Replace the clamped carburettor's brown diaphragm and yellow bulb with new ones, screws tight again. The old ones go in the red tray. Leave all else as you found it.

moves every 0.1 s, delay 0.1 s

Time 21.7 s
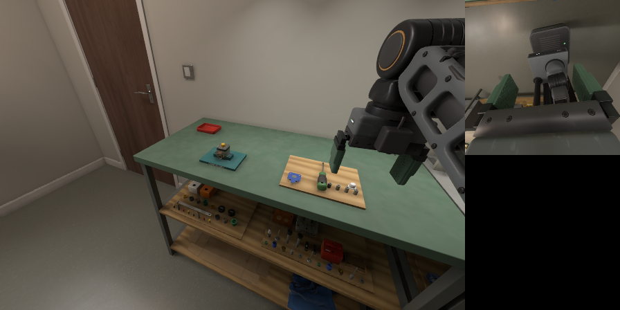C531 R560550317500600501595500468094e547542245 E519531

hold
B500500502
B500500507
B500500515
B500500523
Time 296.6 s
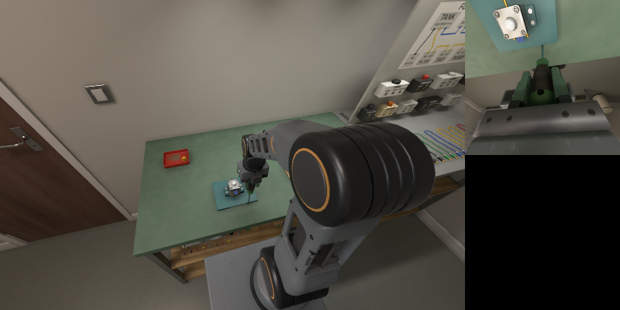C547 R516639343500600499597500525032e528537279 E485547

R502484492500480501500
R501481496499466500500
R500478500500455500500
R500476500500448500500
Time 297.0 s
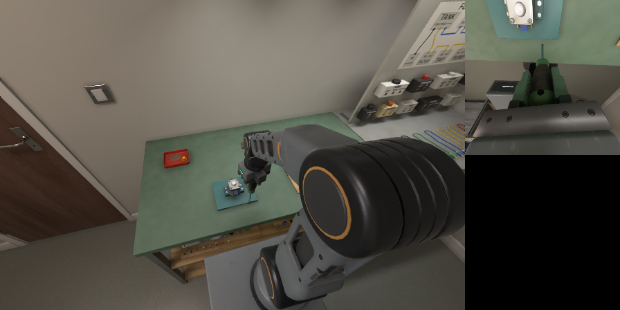C547 R517633341500600500586500551032e530537272 E485547

R500475500500445500500
R500476501500445500500
R499478502500445500500
R497480504500445500500
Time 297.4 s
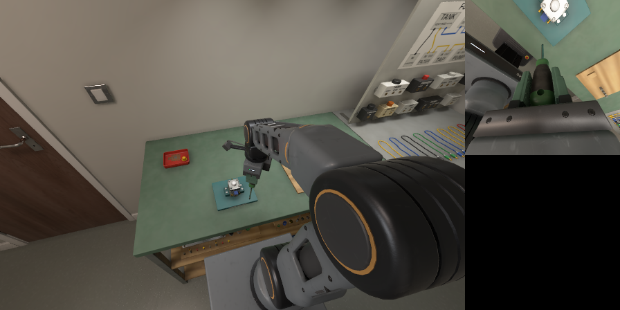C547 R517623341500600500523500597032e531537266 E485547

R492486509500445500500
R489493514500445500500
R487498518500445500500
R485500520500446500500
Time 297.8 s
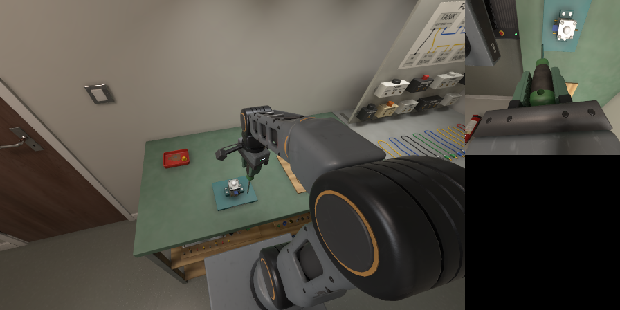C547 R514617344500600500444500583032e531537267 E485547

R485501519500449500500
R487502517500454501500
R490501512500465501500
R493500508500477500500
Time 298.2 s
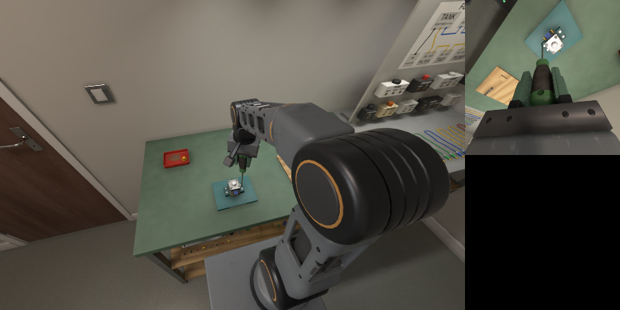C547 R508617352500600500402500522032e528537277 E485547

R497500504500488500500
hold
hold
hold
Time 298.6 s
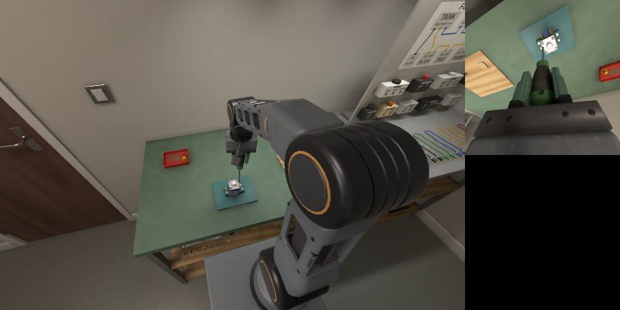C547 R506617355500600500400500500032e528537279 E485547

R500499497
R500499495
R500501496
R500503499
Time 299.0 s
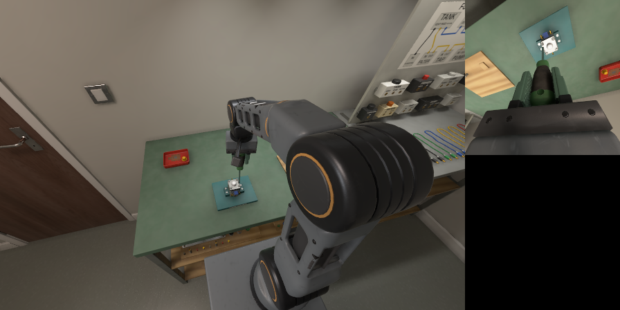C547 R506617353500600500400500500032e528537278 E485547

R500505500
R500506500
R500504500
hold
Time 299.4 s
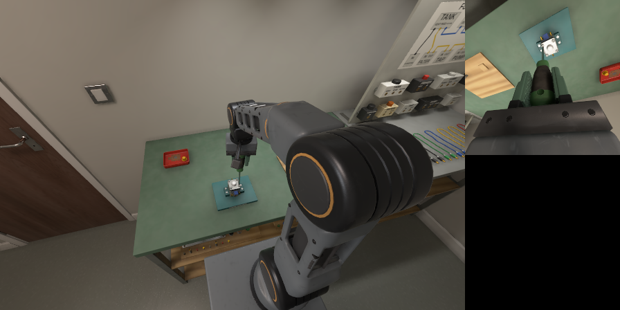C547 R506619353500600500400500500032e528537279 E485547

hold
R500501499
hold
R500501500
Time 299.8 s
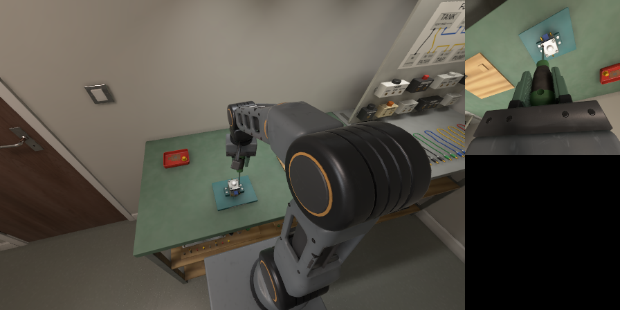C547 R506620353500600500400500500032e528537279 E485547

hold
hold
R500500500501500500500
hold
hold
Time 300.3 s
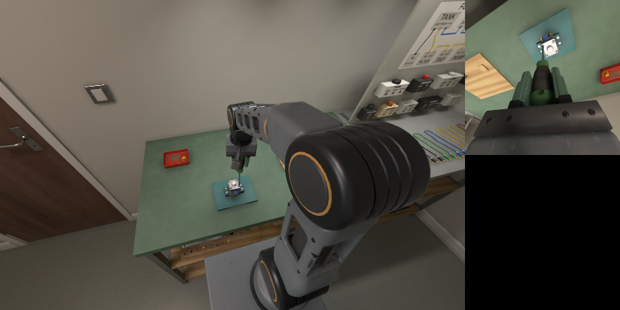C547 R506620353500600500400500500032e528537279 E485547

R500495501
R500491501
R500490500
R500491500
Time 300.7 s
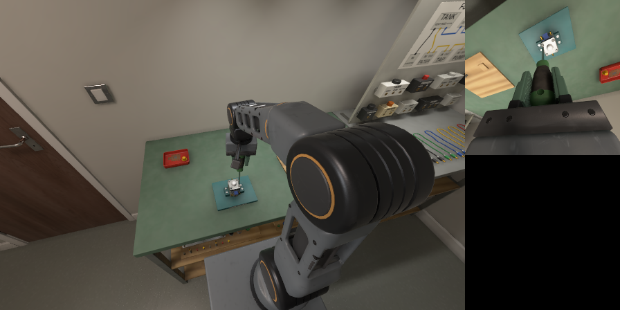C547 R506618353500600500400500500032e528537278 E485547

R500494500
hold
hold
hold
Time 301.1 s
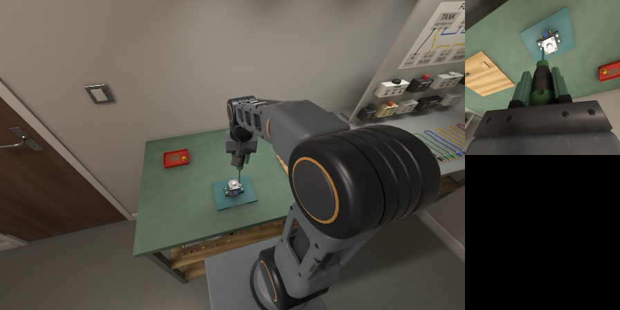C547 R506616353500600500400500500032e528537277 E485547

R500506499
R500512498
R500511498
R500507499
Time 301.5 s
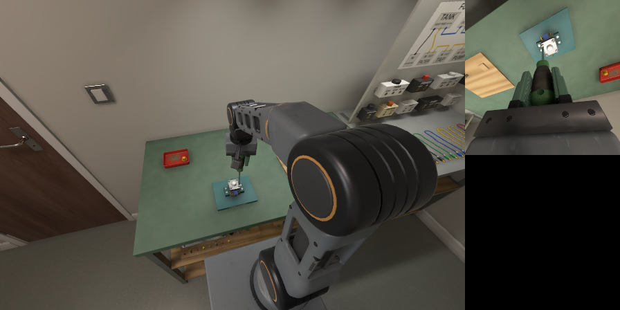C547 R506619353500600500400500500032e528537277 E485547

R500505500
R500505500
R500505500
hold
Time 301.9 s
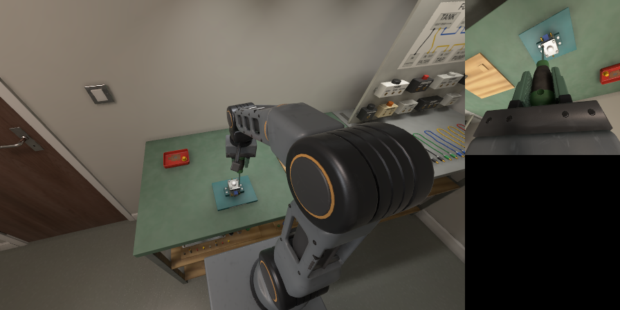C547 R506620353500600501400500500032e528537278 E485547

R500505500
hold
R500505500499504500500
R498505500499525500500
R497505501500547500500
R497505501500557500500
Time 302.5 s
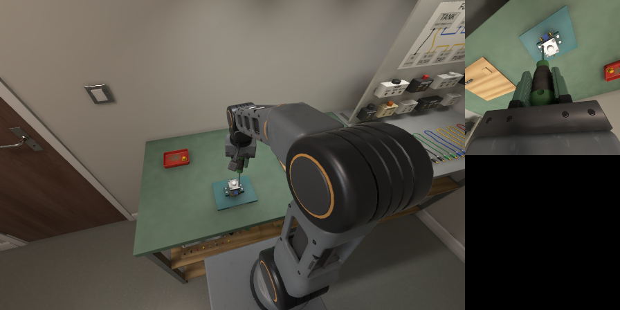C547 R505620353500600500401500515032e528537278 E485547

R497504502500559500500
R497504503500560500500
R498504504500560500500
R499504504500560501500
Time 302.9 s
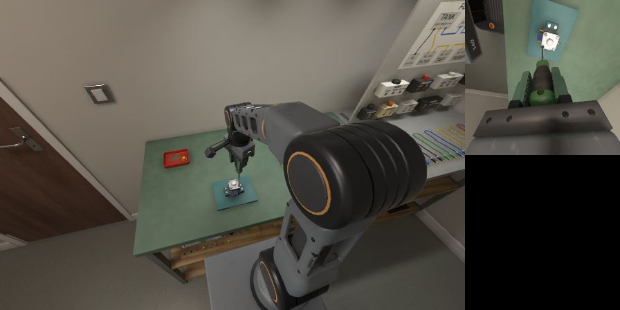C547 R504620354501600501448500585032e527537280 E485547

R500504504500560501500
R500504504500560500500
R501504504500560500500
R502504504500560500500
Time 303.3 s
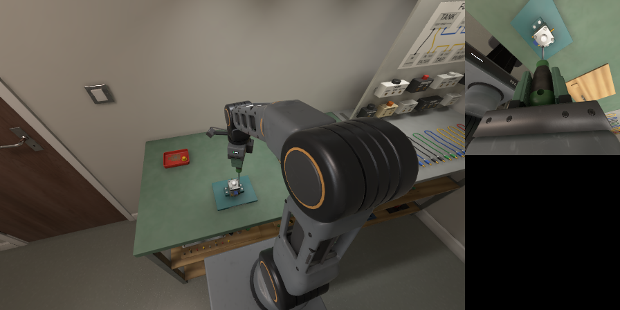C547 R504620355500600500533500594032e527537281 E485547

R503504503500560500500
R504504502501560500500
R504504501501560500500
R504504500501560500500
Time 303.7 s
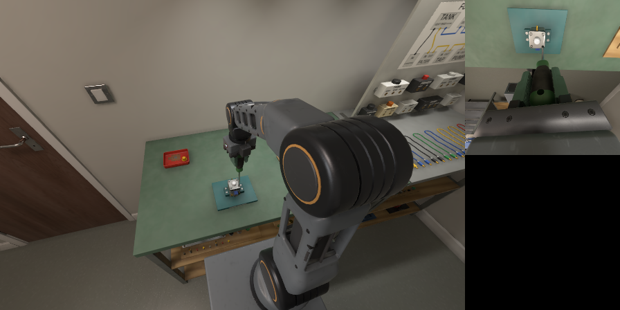C547 R505620356500600500594500534032e527537282 E485547

R504504500500560500500
R504504499500560500500
R503504498500560500500
R503504497500560499500
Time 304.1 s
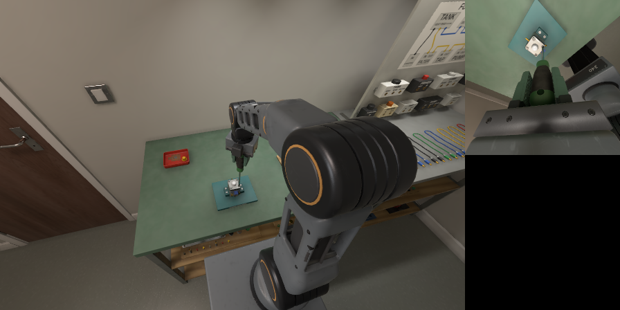C547 R507620356500600500586500449032e527537282 E485547

R502504496500560499500
R501504496500560499500
R501504496500556500500
R501504497500536500500
